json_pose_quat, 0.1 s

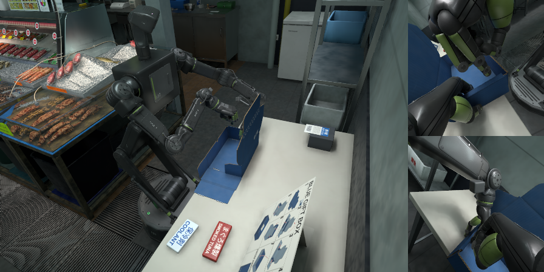R 402 146 114, 16 7 -98, 91 39 17, 0, tips 23 45 81, 17 49 125, 6 43 75, -10 40 66, -22 39 60. L 464 158 29, -16 4 -99, -4 100 5, 4, tips 16 -41 123, 21 -60 125, 4 -61 124, -13 -62 121, -27 -60 109. Base. Camera 849 -871 870, -42 68 -60, 88 48 -7
{"right": {"position": [0.402, 0.146, 0.114], "rotation": [0.047, 0.548, 0.832, 0.073], "gripper": 0.000, "thumb": [0.023, 0.045, 0.081], "index": [0.017, 0.049, 0.125], "middle": [0.006, 0.043, 0.075], "ring": [-0.010, 0.040, 0.066], "little": [-0.022, 0.039, 0.060]}, "left": {"position": [0.464, 0.158, 0.029], "rotation": [0.080, 0.020, -0.996, -0.022], "gripper": 0.004, "thumb": [0.016, -0.041, 0.123], "index": [0.021, -0.060, 0.125], "middle": [0.004, -0.061, 0.124], "ring": [-0.013, -0.062, 0.121], "little": [-0.027, -0.060, 0.109]}, "base": [0.000, 0.000, 0.000]}

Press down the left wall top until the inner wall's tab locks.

{"right": {"position": [0.402, 0.146, 0.099], "rotation": [0.046, 0.549, 0.832, 0.073], "thumb": [0.022, 0.045, 0.081], "index": [0.018, 0.048, 0.124], "ring": [-0.010, 0.040, 0.067], "little": [-0.022, 0.039, 0.061]}, "left": {"position": [0.464, 0.158, 0.027], "rotation": [0.080, 0.021, -0.996, -0.025], "gripper": 0.000, "thumb": [0.018, -0.056, 0.116], "index": [0.020, -0.048, 0.121], "middle": [0.004, -0.059, 0.123], "little": [-0.028, -0.059, 0.109]}}
